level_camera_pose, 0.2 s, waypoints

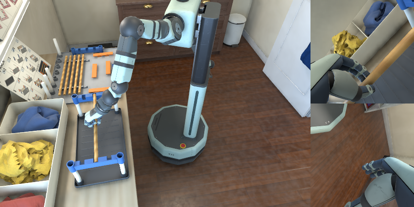R 375 1296 1514, 28 84 46, -96 25 13, 81, tips 13 -10 103, 18 89 104, 3 90 105, -11 90 102. L -285 863 660, 0 100 2, 98 -1 19, 14, tips 12 -26 105, 20 -53 105, 6 -53 105, -8 -36 47. Base. Camera 1854, 0 74 67, 100 0 0
R594824628528584546404525513081t500500500i500500500m500500500r500500500 L429716415500600502598499519014t500500500i500500500m500500500r500500500 B500500500

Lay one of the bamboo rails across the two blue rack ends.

L428710416500600502598499519023t500506500i500494500m500494500r500501502
